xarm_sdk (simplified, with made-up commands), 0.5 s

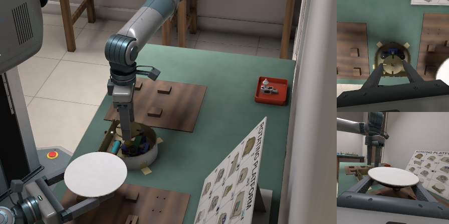R 657 -204 97, 31 95 0, 95 -31 0, 114. L 586 1 93, 0 0 -100, 56 -83 0, 70. Base. Camera 1410 -852 1093, -48 61 -63, 79 61 -2
right.set_servo_cartesian([657.2, -204.1, 97.3, 7.1, -89.8, -114.9])
right.set_gripper_position(758)
left.set_servo_cartesian([585.6, 1.4, 93.4, -179.9, -0.1, 34.1])
left.set_gripper_position(463)
base.move(0.0, 0.0, 0.0)

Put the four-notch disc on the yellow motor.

right.set_servo_cartesian([657.1, -204.2, 97.1, 21.2, -89.8, -129.0])
right.set_gripper_position(741)
left.set_servo_cartesian([585.3, 1.3, 75.7, -179.9, -0.1, 34.1])
left.set_gripper_position(450)
